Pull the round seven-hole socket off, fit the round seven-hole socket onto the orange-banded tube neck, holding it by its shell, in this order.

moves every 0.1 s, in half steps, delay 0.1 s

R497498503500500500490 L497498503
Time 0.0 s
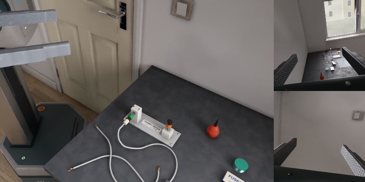C545 R468561353591507541459502591128e398640326 L483560457579507439439500421128e413494555

R502510510498500501500
R510528520497498503491
R523556534492496508500
R534586549488494514490
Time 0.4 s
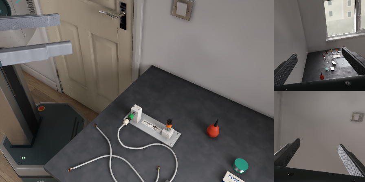C545 R469565355590510542458503591109e398642327 L483560457579507439439500421128e413494555

R543610560483492520500
R546624568478490525491
R544634568474488531500
R543638566471486534490
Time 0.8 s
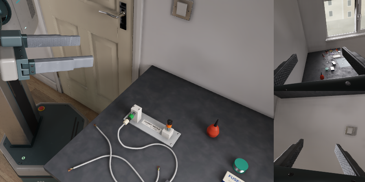C545 R477585365586526544453507588090e396648331 L483560457579507439439500421128e412494555

R540642565468484537500
R539644562465482541490
R536646559462482544500
R533646558459480547491
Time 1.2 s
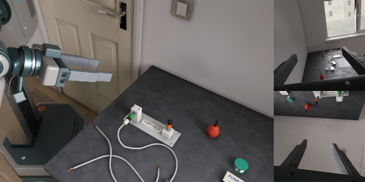C545 R485609376573553544442512581070e394645328 L483560457579507439439500421128e412494555

R530638550460480545500
R523626540463482541500e529412466
R518616533466484538490e545424479
R514612529466486538500e569458499
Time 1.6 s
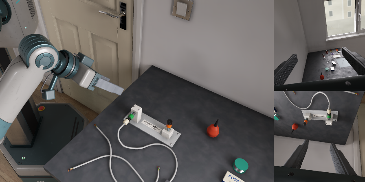C545 R489632384552577537431513571051e398631322 L483560457579507439439500421128e412494555

R513614527466486538500e592494522
R515620526466484538491e605526543
R515630526465482541500e608544555
R515632524466484538500e595540556
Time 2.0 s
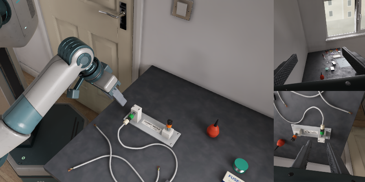C545 R492653388529593524422509562042e414633328 L483560457579507439439500421128e412494554

R510624520471486529500e566522539
R506604515480492519500e536500518
R504582509e512492502
R502556506e499496498
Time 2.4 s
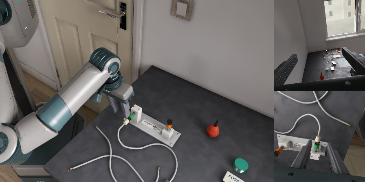C545 R494672390514598512417505556042e422635332 L483560457579507439439500421128e412494554

R502532504e497500499
R500512504500500500500
hold
R499498503
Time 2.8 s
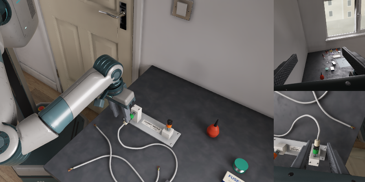C545 R494676391514598512417505556042e422634332 L483560457579507439439500421128e412494555

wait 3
R496496502
hold
R497494503
hold
hold
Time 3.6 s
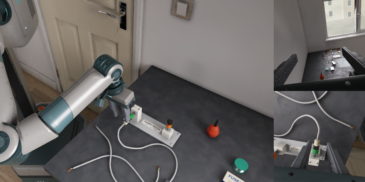C545 R494676391514598512417505556042e422634332 L483560457579507439439500421128e412494555

hold
R502512499500500500494
R506528498500500500490
R510542498
R511544500499500498496
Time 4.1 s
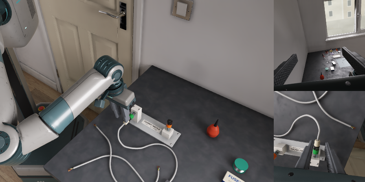C545 R495679391514598512417505556032e422636333 L483560457579507439439500421128e412494555

R508540503
R505530502
R502518504
hold
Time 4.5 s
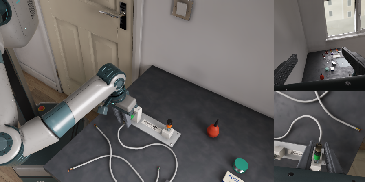C545 R497686391514598512417505556028e421638333 L483560457579507439439500421128e412494555

hold
R498498501500500500472
hold
hold
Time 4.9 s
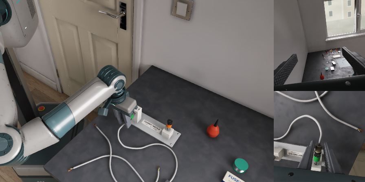C545 R497686391514598511417505556017e421638334 L483560457579507439439500421128e412494555

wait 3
R495498498
R491496495
R489496489
R485496485
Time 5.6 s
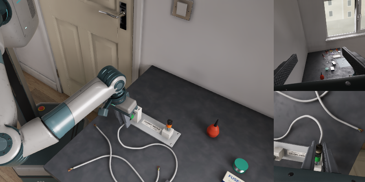C545 R497686391515598512417505556017e420638333 L484560457579507439439500421128e412494555

R481496480
R479496476
R478496473
R484496483 L496498502
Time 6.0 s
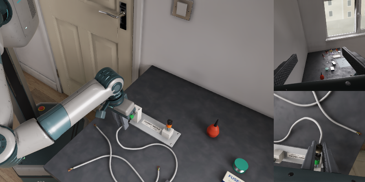C545 R494686387514598512417505556017e417636330 L483559456579507439439500421128e412494554

R492498492
L501500508
hold
L496498502
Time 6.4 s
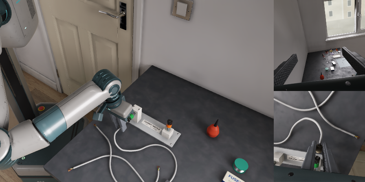C545 R493686386514598512417505556017e416635330 L483560457579507439439500421128e412494555

hold
hold
hold
R498488501507510506500
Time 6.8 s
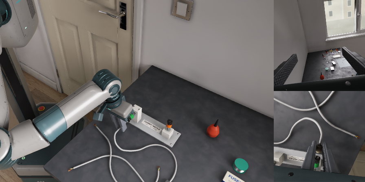C545 R493686386514598512417505556017e416635330 L483560456579507439439500421128e412494554

R496478500514520513500
R497468499525534524500 L497498503
R502462499534546534500
R510460502540554539500
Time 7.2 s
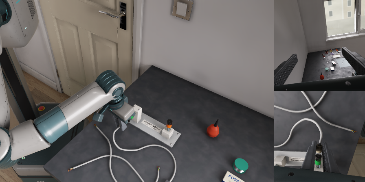C545 R493682385505597522428489569017e417635330 L483560457579507439439500421128e412494555

R516460506544558542500
R523460508544560542500
R525462509545562544500
R530464509546562543500
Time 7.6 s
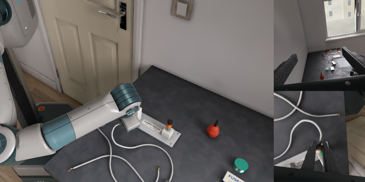C545 R497676386493588546462455581017e422636333 L483560457579507439439500421128e412494555

R534466509546564543500
R537466511546564543500
R540468512545562544500
R543468510544562542500
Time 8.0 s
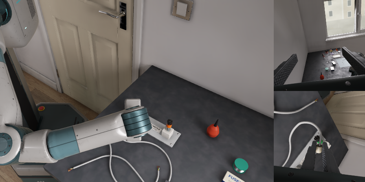C545 R503671388494571571507430571017e424638335 L483560457579507439439500421128e412494555

R545472509546562542500e496532517
R547472508546564543500
R549474508546564543500
R551476507546562543500
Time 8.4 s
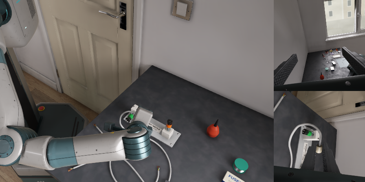C545 R511666389508550586547422541017e422643337 L483560457579507439439500421128e412493555

R552478506546562543500
R552480504546562543500
R553480502546564543500
R555482501546564543500
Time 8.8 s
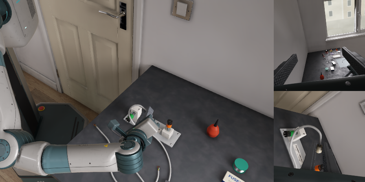C545 R521663390530531590574433499017e416649337 L483560457579507439439500421128e413493555

R555486501546564543500
R556490498548564543500
R556494498548564543500
R555498496546564543500
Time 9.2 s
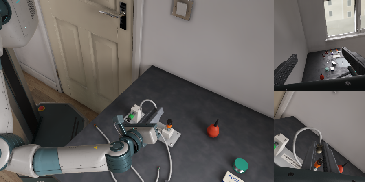C545 R530662389555519581580459455017e408653337 L483560457579507439439500421128e413494555

R552502495546562542500
R544510497541556537500
R536516498535548531500e489484483
R526524500525534522500e497492493
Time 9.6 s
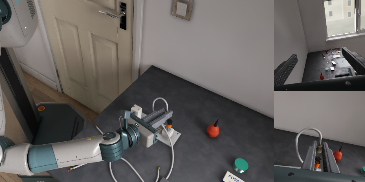C545 R539664389576517563565492424017e403652335 L483560457579507439439500421128e413494555

R517528499
R509520501
R503512501501502502500
hold
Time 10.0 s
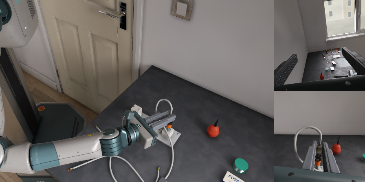C545 R541668388580517558559499419017e403652335 L483560457579507439439500421128e412494555

hold
hold
hold
R499500503500502500500
R501504502
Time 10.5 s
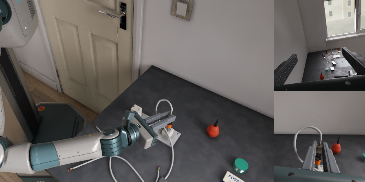C545 R541668388580518558558500419017e404652335 L483560457579507439439500421128e412494555

R501506502
R500506500
R498506501
R498506501
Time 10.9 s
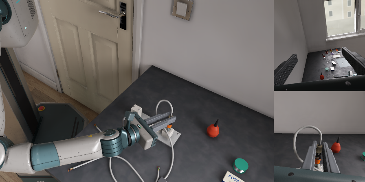C545 R541669388580517557558500419017e404653336 L483560457579507439439500421128e412494555

R496510502
R497512503
R497516503
R499520503499500503500
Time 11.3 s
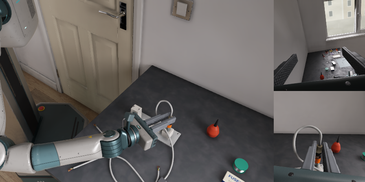C545 R541670388581516557558499418017e403655337 L483559457579507439439500421128e413494555

R499522503
R499526503
R499528503
R498530501
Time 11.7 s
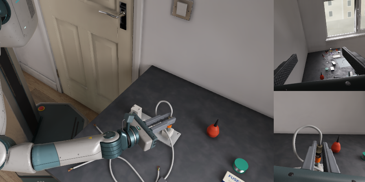C545 R541671388581516557558499418017e403656338 L483559457579507439439500421128e413494554

R496526502
hold
hold
R497514503
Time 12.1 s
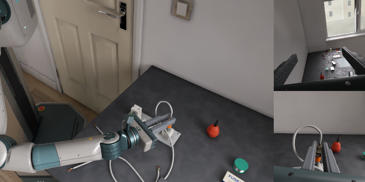C545 R541671388581515557558499418017e403657339 L483559457579507439439500421128e413494554

R497504503
R497498503
R497494503
R496492502
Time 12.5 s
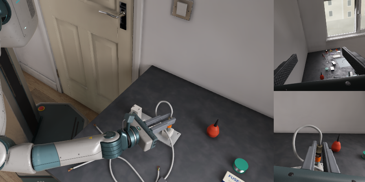C545 R542671388580517557558500418017e404654336 L483560456579507439439500421128e413494554

hold
hold
hold
R496494502499500498510
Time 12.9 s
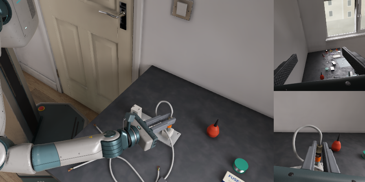C545 R542671388580518557558500418017e404653336 L483560457579507439439500421128e412494555

R496496502499500498517
hold
R496502502500500500516
R489498494
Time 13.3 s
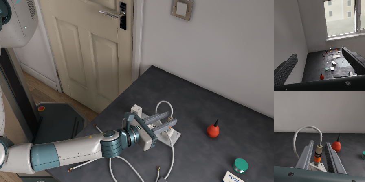C545 R541671388580518557558499418050e403654336 L483559457579507439439500421128e412494555

R474492485
R455480471
R439472463
R428462452e432472468
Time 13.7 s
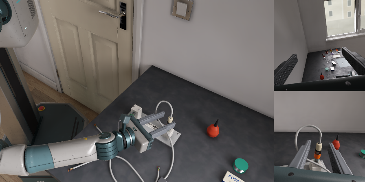C545 R535669384581518557558500418050e397651332 L483560457579507439439500421128e412494555

R420454449e423466467
R418450445e420462469
R419446447e421460472
R431452455
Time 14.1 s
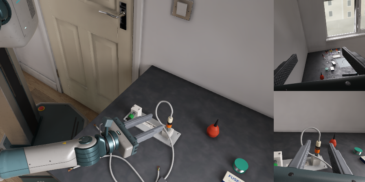C545 R522662374581518556557500418050e384644326 L483559457579507439439500421128e413494555

R445460467
R465474480
hold
hold
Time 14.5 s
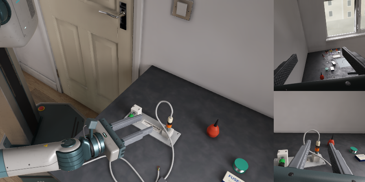C545 R515657370580518557558500418050e377640324 L483560457579507439439500421128e413494555

hold
hold
hold
hold
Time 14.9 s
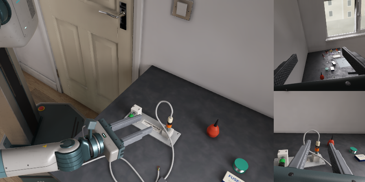C545 R515657370580518557558500418050e376640324 L483560457579507439439500421128e413494555

hold
hold
hold
hold
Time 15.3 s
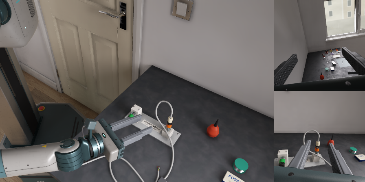C545 R515657370580518557558500418050e376640324 L483560457579507439439500421128e413494555

done
